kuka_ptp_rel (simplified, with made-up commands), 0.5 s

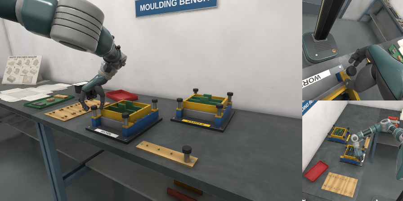R joints 58 58 -79 92 110 -80 -103, 414 -219 99, -1 0 -100, -62 78 0, 41, tips 14 19 124, 24 74 125, 5 74 125, -10 41 63, -22 40 56. Torso joints 791. Base. Camera -40 -820 347, 79 54 -30, 56 -83 -3

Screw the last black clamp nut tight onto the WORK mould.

PTP_REL {A1 0.97, A2 0.98, A3 0.76, A4 1.60, A5 0.56, A6 -1.20, A7 1.24}
GRIP(39.9)
SET_ring({ring_x 0.0, ring_y -0.7, ring_z 2.4})
SET_little({little_x 1.2, little_y -0.6, little_z 2.3})
